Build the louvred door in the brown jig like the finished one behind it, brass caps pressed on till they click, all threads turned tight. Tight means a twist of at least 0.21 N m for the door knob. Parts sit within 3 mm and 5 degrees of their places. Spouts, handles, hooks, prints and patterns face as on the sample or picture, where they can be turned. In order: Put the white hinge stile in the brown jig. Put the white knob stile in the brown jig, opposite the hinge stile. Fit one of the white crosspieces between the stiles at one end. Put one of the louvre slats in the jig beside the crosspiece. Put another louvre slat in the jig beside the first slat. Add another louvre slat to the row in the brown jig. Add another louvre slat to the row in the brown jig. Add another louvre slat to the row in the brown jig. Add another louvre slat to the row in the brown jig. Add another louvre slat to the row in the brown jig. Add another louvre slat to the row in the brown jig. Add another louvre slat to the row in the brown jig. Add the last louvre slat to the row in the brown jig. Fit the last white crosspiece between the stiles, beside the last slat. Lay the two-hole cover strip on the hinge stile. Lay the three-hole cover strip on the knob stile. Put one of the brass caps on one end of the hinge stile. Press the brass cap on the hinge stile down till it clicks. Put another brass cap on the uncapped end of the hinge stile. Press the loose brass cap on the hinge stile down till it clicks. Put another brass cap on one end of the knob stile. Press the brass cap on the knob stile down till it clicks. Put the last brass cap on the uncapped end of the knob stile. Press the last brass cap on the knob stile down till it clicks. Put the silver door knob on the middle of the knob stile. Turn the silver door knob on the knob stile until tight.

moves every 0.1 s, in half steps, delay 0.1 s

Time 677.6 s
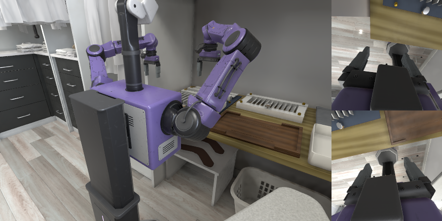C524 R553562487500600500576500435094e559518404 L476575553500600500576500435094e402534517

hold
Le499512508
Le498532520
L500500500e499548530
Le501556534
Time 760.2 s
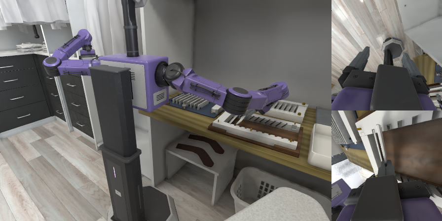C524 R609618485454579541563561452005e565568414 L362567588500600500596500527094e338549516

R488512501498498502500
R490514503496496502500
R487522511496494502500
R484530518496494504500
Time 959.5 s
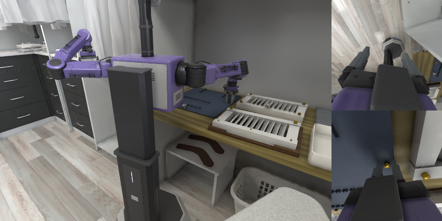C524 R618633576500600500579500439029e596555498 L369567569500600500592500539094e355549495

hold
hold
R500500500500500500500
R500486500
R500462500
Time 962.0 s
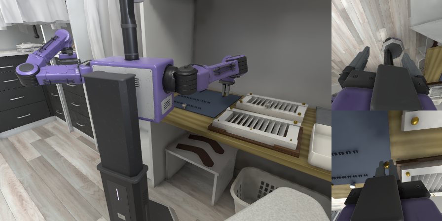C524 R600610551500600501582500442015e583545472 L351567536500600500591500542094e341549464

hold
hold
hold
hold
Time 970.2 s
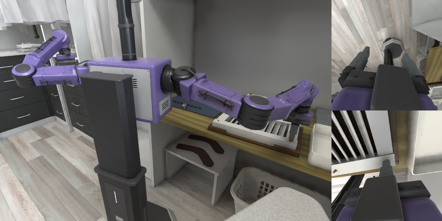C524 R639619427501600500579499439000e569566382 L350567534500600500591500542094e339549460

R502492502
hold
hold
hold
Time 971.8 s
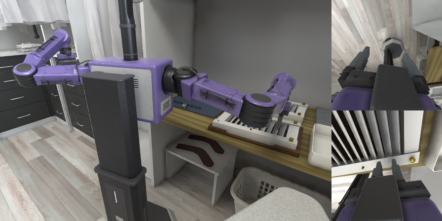C524 R624615445501600500579499439029e569563381 L350567534500600500591500542094e339549460

R394500614
R394500614
R394502614
R394502614
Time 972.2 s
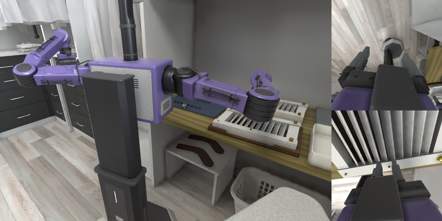C524 R608615463501600500579499439029e573561385 L350567534500600500591500542094e339549460

R394500614
R394500614
R396500614
R396500614
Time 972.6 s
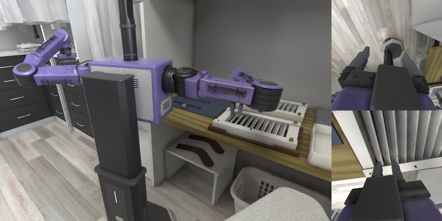C524 R589615483501600499579499439029e583556400 L350567534500600500591500542094e339549460

R396500614
R394500612
R394500614
R396498614
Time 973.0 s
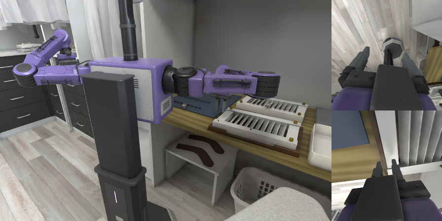C524 R575615498500600499579499439029e589552414 L350567534500600500591500542094e339549460

R396498614
R396498614
R394500614
R394500616e471480649
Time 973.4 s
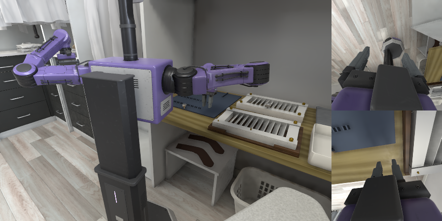C524 R559615515500600499579499439029e591547437 L350567534500600500591500542094e339549460

R396500616e459486646
R396500616e447492643
R394498616e438492634
R394498616e427498629
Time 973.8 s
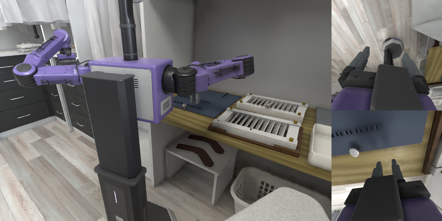C524 R543615533500600499579499439029e586543460 L350567534500600500591500542094e339549460

R394498616e417502624
R394498616e408508617
R396498616
R396500614
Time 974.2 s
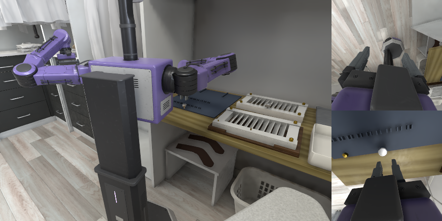C524 R527615551500600499579499439029e573543480 L350567534500600500591500542094e339549460

R398500612e382516591
R403506607e379526579
R412514598e380536567
R427528581
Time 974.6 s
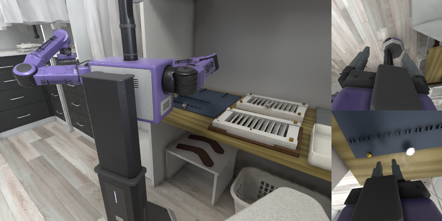C524 R511615568500600499579499439029e556546495 L350567534500600500591500542094e339549460

R443542563
R466550541
R482552524
R495538510
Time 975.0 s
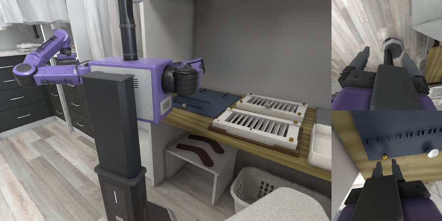C524 R502622577500600499579499439029e540552503 L350567535500600500591500542094e339549460

hold
hold
hold
hold
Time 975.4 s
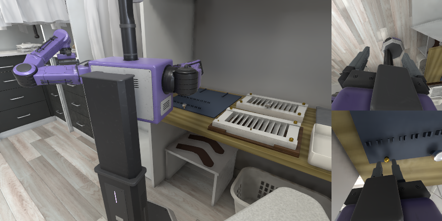C524 R502625578500600500579500439029e537554503 L350567534500600500591500542094e339549460

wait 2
R502516502
R502532502
R500544502
R500544502
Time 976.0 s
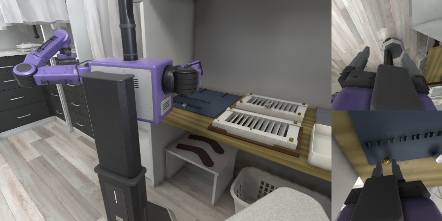C524 R502628578500600500579500439029e537555503 L350567534500600500591500542094e339549460

R500532500
hold
hold
hold
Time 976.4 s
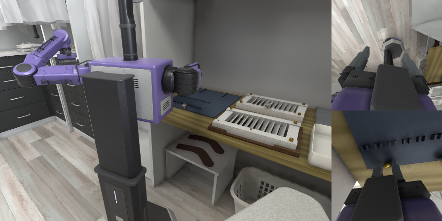C524 R502633578500600500579500439029e535558504 L350567535500600500591500542094e339549460

hold
hold
hold
R500500500500500502471
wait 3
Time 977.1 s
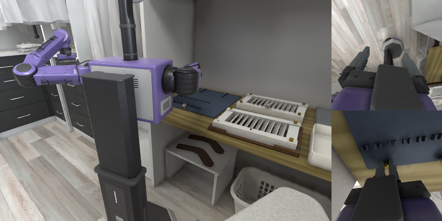C524 R502633578500600500579500439016e536558504 L350567534500600500591500542094e339549460

R500498500
hold
R502484498e508500499
R502460498
R509434487
R522414472
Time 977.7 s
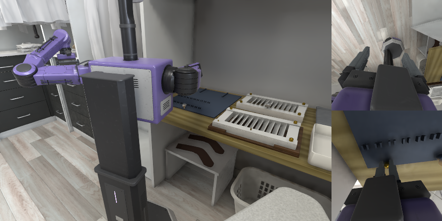C524 R502631578499600500579501439016e537558503 L350567535500600500591500542094e339549460

R539414446
R557428419e612440450
R571450397e623450435
R582470384e625462420
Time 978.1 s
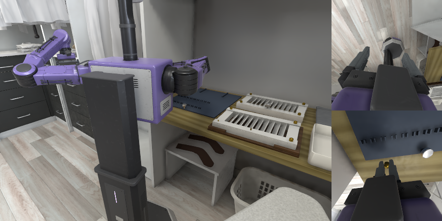C524 R507619572500600501579501439016e548548499 L350567535500600500591500542094e339548460

R585484378e620470409
R587492376e612478402
R585494376e603486394
R585496374e594492387
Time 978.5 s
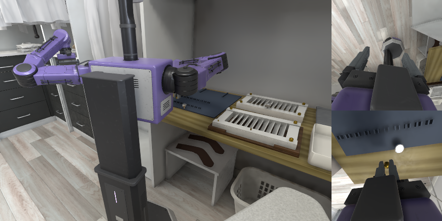C524 R519615554499600501579501439016e567543486 L350567534500600500591500542094e339548460

R585496374e586494380
R587498374e577500373
R587496376e566504367
R587498376e557510358
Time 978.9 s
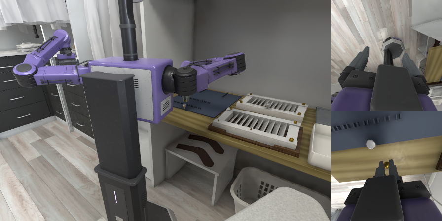C524 R533614535499600501579501439016e581542468 L350567534500600500591500542094e339548460

R585498376e547516351
R585496376e536522342
R585496376
R585496374498498498500
